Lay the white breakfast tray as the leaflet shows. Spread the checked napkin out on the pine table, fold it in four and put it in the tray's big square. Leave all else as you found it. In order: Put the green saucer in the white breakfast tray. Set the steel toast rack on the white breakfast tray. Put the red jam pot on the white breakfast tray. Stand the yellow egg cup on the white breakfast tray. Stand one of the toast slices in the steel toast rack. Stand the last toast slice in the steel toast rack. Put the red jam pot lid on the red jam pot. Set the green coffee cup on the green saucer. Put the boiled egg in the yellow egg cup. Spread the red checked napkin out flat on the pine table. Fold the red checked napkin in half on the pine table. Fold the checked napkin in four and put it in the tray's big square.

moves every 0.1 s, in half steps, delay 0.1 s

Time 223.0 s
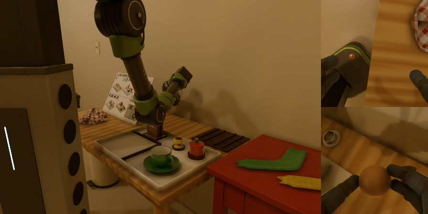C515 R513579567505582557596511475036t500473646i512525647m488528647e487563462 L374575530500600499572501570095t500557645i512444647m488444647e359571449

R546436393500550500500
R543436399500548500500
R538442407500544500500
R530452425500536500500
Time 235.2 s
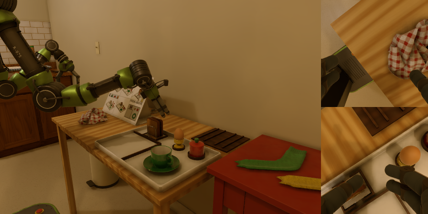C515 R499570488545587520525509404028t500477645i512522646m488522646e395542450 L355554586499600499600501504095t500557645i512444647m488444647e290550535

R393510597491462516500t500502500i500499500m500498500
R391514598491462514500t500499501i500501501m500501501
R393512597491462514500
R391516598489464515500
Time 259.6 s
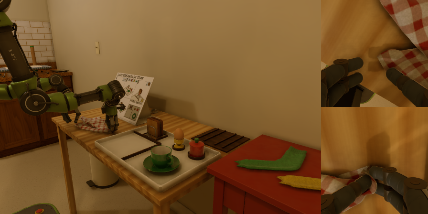C515 R432605521500600500566500425000t500489644i512501646m488501645e374548458 L367601554500600500595500468031t500525646i512477647m488477647e272549523

L508494498500528500500
L510492498500538500500
L514490497500544500500
L514490497500548500500
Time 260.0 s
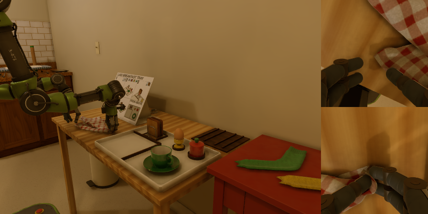C515 R432605521500600500566500425000t500489644i512501646m488501645e374548458 L368601554500600500590500456031t500525646i512476647m488477647e274549524

L514490497500550500500
L514490497500552500500
L514490497500552498500
L514490497500552500500
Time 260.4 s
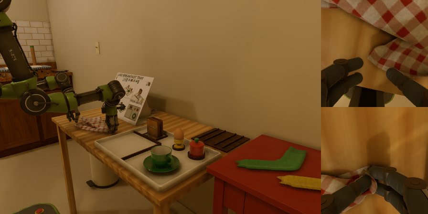C515 R432605522500600500566500425000t500489644i512501646m488501645e374548458 L370599554500600500575500434031t500525646i512476647m488477647e280550527

L514492497500550500500
L514492497500546500500
L512492498498540500500
L507492496498532500500
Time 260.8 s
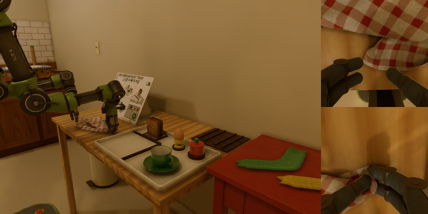C515 R432605522500600500566500425000t500489644i512501646m488501645e374548458 L373598553500600501553500415031t500525646i512476647m488477647e286550530

L505494497498522500500
L502496498500514500500
hold
hold
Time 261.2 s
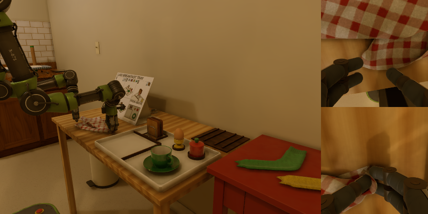C515 R432605521500600500566500425000t500489644i512501646m488501645e373548458 L374597553500600500540500408031t500525646i512476647m488477647e290550532

hold
L501506496500494500500
L503512493500488500500
L502524491500486500500
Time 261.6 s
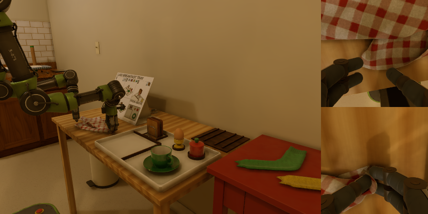C515 R432605521500600500566500425000t500489644i512501646m488501645e373548458 L374597553500600500539500408031t500525646i512476647m488477647e290550532

L501534494500488500500
L499540494
L499538496
L498530498
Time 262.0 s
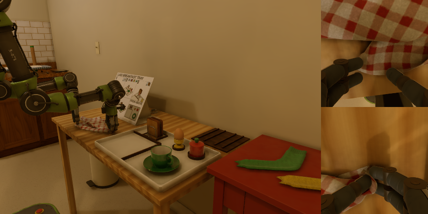C515 R432605521500600500566500425000t500489644i512501646m488501645e373548458 L375601552500600500545500411031t500525646i512476647m488477647e289550531

L498520498
hold
hold
hold
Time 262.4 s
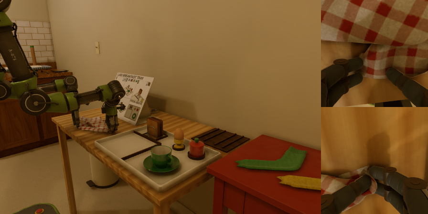C515 R432605521500600500566500425000t500489644i512501646m488501645e374548458 L375605551500600500546500411031t500525646i512477646m488477647e288550531

hold
hold
Lt500495500i500505500m500505500
hold
Lt500495500m500505500
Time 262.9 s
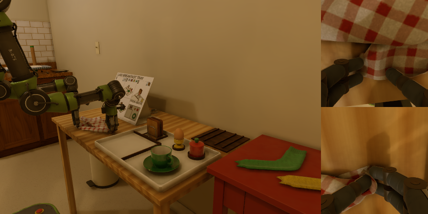C515 R432605521500600500566500425000t500489644i512501646m488501645e374548458 L375605551500600500546500411029t500524645i512477646m488477647e288550531

L498506500t500495500i500505500m500505500
Lt500495500m500504500
Li500504500m500504500
Lt500496500i500504500m500504500
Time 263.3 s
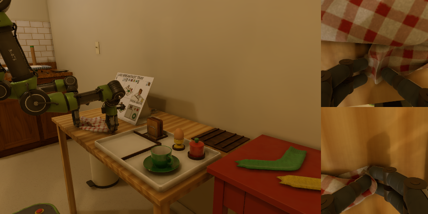C515 R432605521500600500566500425000t500489644i512501646m488501645e374548458 L375605551500600500546500411016t500517645i512484646m488484646e288550531

Lt500496500i500504500m500504500
Lt500496500i500504500m500504500
Lt500496500i500504500m500504500
Lt500496501i500504501m500504501
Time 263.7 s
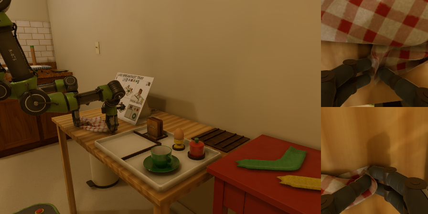C515 R432605521500600500566500425000t500489644i512501646m488501645e374548458 L375605551500600500546499411007t500513645i512488646m488489646e288550531

Li500504501m500504501
Li500504500m500504500
Lt500501500i500506500m500506500
Li500506500m500506500
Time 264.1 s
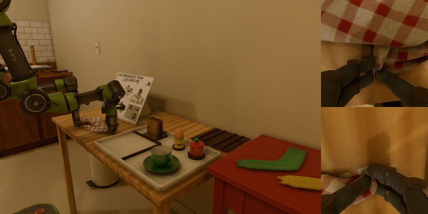C515 R432605521500600500566500425000t500489644i512501646m488501645e374548458 L375605551500600500546499411001t500510646i512492647m488493647e288550531

Lt500502500i500506500m500505500
Lt500499500i500501500m500501500
Lt500492497i500505497m500504497
L497506496t500486494i500509495m500508495
Lt500483492i500512494m500512494
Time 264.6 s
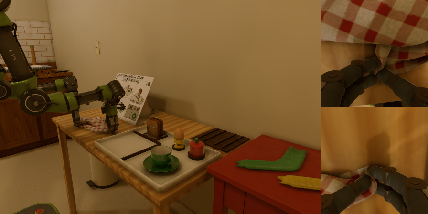C515 R432605522500600500566500425000t500489644i512501646m488501645e374548458 L375605552500600500546500411000t500511645i512496647m488498647e288550531

hold
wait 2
R498488502 L496494499500498500500
R499476506 L494480499500494502500
R498452513 L490456500500486502500
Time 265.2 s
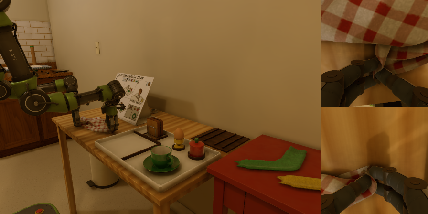C515 R432605522500600500566500425000t500489644i512501646m488501645e374548458 L375605551500600500546500411000t500510644i512496646m488498646e288550531

R496432519 L487432498500480500500
R495410527 L484408499500472500500
R493396534502500500500 L482392500498468498500
R489386545502502500500 L478384502495468497500
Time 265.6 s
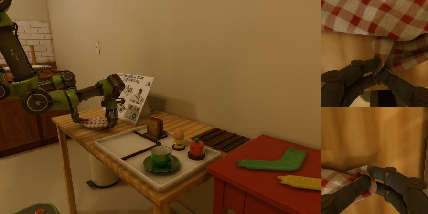C515 R432596524500600500566500425000t500489644i512501646m488501645e375548459 L374597551500600500554500416000t500509644i512496646m488498646e286550530

R483384555504504497500 L472382504489470494500
R477384568504506497500 L467384507483474489500
R472384575504508497500 L464384512479476486500
R468384584505508497500 L462386514474480483500
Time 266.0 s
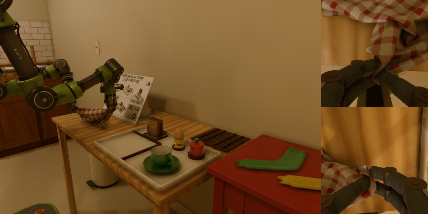C515 R431580531501600501565500424000t500489644i512501646m488501645e378546464 L371580552502600497566496425000t500509644i512496646m488498646e284550529

R467386586505510495500 L460386514472482481500
R465386589507510494500 L460388514472482481500
R465386589507510494500 L458388515472482481500
R461388592505510495500 L458390515472482481500
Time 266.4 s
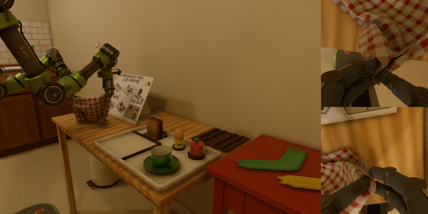C515 R426559546504600503561500420000t500489644i512501646m488501645e382543474 L364560554514597481574477437000t500509644i512496646m488498646e283550528

R460392592505508497500 L458396517474482481500
R452404597504506497500 L458406523476482484500
R445416603502506500500 L455418530479482486500
R434428609498504502500 L454430536482482489500
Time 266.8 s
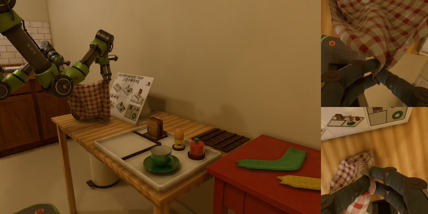C515 R420542561507600506557501418000t500489644i512501646m488501645e386537486 L358543557527591469577461449000t500509644i512496646m488498646e285550530

R429438614497502505500 L451442541486482491500
R424446618497500507500 L452450544488482490500
R422450620497500507500 L450454547488482492500
R420452620497500507500 L450454547488484492500
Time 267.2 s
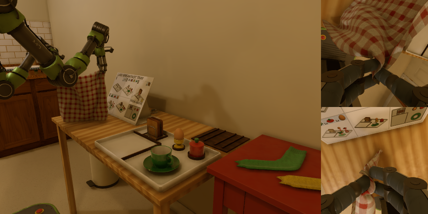C515 R410532580505600504555500417000t500489644i512501646m488501645e386528501 L351533564536586464579452461000t500509644i512496646m488498646e287550533

R420454620495500505500 L451456549491482494500
R418460619497500505500 L447462552493480493500
R415468615497500505500 L444470556496478493500
R413480612 L437480562503474493500
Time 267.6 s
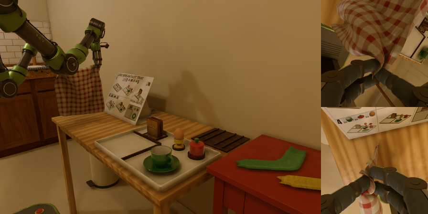C515 R398525600502600501555500417000t500489644i512501646m488501645e382516516 L344526572543583463580446472000t500509644i512496646m488498646e287549539

R410488608 L434490567509470492500
R407498607 L429498572513466493500
R407502605 L427504572515464495500
R411506596 L432506569515466495500
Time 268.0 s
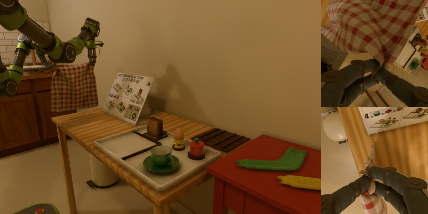C515 R384523618500600499555499417000t500489644i512501646m488501645e376503527 L334523583552581473581443484000t500509644i512496646m488498646e285549541

R421506585 L439506561514470497500
R439506563 L454506546512478498500m500511494
R458504545 L468504533508484498500
R478502523 L481502516506490499500
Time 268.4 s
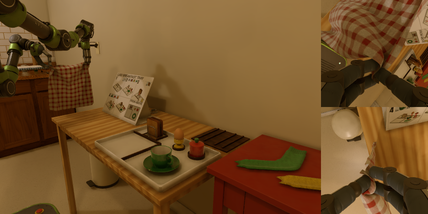C515 R371524633500600499555499417000t500489644i512501646m488501645e370488535 L324524595557581488581442493000t500509644i512496646m488498646e283549540

L491500506
hold
hold
hold
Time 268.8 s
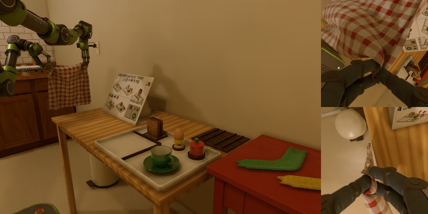C515 R368524637500600500555500417000t500489644i512501646m488501645e368483537 L322525597558581492581441496000t500509644i512496646m488498646e283549540

hold
hold
hold
L501498496
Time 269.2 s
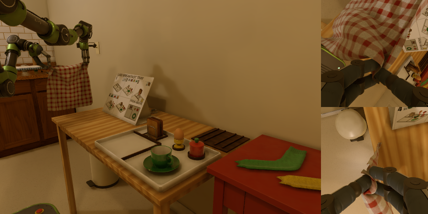C515 R368524637500600500555500417000t500489644i512501646m488501645e368483537 L322525597558581493581441496000t500509644i512496646m488498646e283549540

hold
hold
hold
hold
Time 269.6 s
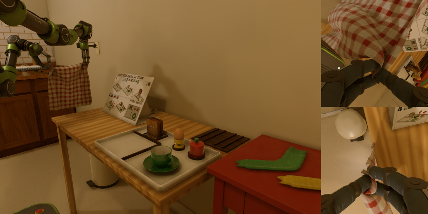C515 R368524637500600500555500417000t500489644i512501646m488501645e368483537 L322525597558581493581441496000t500509644i512496646m488498646e283549540

hold
hold
hold
hold
